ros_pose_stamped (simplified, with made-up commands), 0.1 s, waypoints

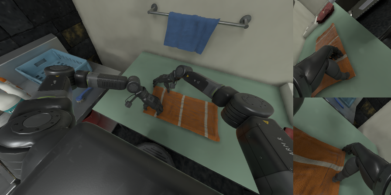R 524 142 15, 0 2 -100, 9 100 2, 96, tips 15 -14 122, 21 102 125, 4 105 125, -13 102 122, -28 100 105. L 328 126 17, 0 -3 -100, -5 100 -3, 65, tips 15 -7 124, 21 -86 125, 4 -87 125, -12 -86 122, -28 -88 109. Base. Head 26 54. Camera 75 33 576, 49 25 -83, 43 -90 -2
right_pose: {position: {x: 0.5240, y: 0.1418, z: 0.0154}, orientation: {x: 0.045, y: 0.999, z: 0.008, w: 0.002}}
right_gripper: {position: 0.0960}
right_thumb: {thumb_x: 0.0149, thumb_y: -0.0137, thumb_z: 0.1223}
right_index: {index_x: 0.0211, index_y: 0.1016, index_z: 0.1254}
right_middle: {middle_x: 0.0042, middle_y: 0.1046, middle_z: 0.1245}
right_ring: {ring_x: -0.0128, ring_y: 0.1017, ring_z: 0.1217}
right_little: {little_x: -0.0275, little_y: 0.1000, little_z: 0.1046}
left_pose: {position: {x: 0.3276, y: 0.1265, z: 0.0166}, orientation: {x: -0.027, y: 1.000, z: -0.014, w: 0.000}}
left_gripper: {position: 0.0646}
left_thumb: {thumb_x: 0.0153, thumb_y: -0.0068, thumb_z: 0.1239}
left_index: {index_x: 0.0206, index_y: -0.0859, index_z: 0.1253}
left_middle: {middle_x: 0.0038, middle_y: -0.0869, middle_z: 0.1252}
left_ring: {ring_x: -0.0124, ring_y: -0.0860, ring_z: 0.1218}
left_little: {little_x: -0.0279, little_y: -0.0885, little_z: 0.1093}
base: {forward: 0.0000, left: 0.0000, turn_left: 0.000}
head: {pan: 0.449, tilt: 0.949}

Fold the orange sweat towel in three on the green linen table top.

right_pose: {position: {x: 0.5242, y: 0.1449, z: 0.0139}, orientation: {x: 0.045, y: 0.999, z: 0.008, w: 0.001}}
right_gripper: {position: 0.0862}
right_thumb: {thumb_x: 0.0148, thumb_y: -0.0017, thumb_z: 0.1263}
right_index: {index_x: 0.0211, index_y: 0.0945, index_z: 0.1264}
right_middle: {middle_x: 0.0042, middle_y: 0.0986, middle_z: 0.1255}
right_ring: {ring_x: -0.0128, ring_y: 0.0947, ring_z: 0.1217}
right_little: {little_x: -0.0276, little_y: 0.0950, little_z: 0.1066}
left_pose: {position: {x: 0.3274, y: 0.1288, z: 0.0131}, orientation: {x: -0.027, y: 1.000, z: -0.014, w: -0.001}}
left_gripper: {position: 0.0617}
left_thumb: {thumb_x: 0.0153, thumb_y: -0.0108, thumb_z: 0.1249}
left_index: {index_x: 0.0206, index_y: -0.0829, index_z: 0.1253}
left_middle: {middle_x: 0.0038, middle_y: -0.0849, middle_z: 0.1252}
left_ring: {ring_x: -0.0124, ring_y: -0.0810, ring_z: 0.1218}
left_little: {little_x: -0.0279, little_y: -0.0825, little_z: 0.1093}
base: {forward: 0.0001, left: -0.0003, turn_left: 0.000}
head: {pan: 0.446, tilt: 0.949}
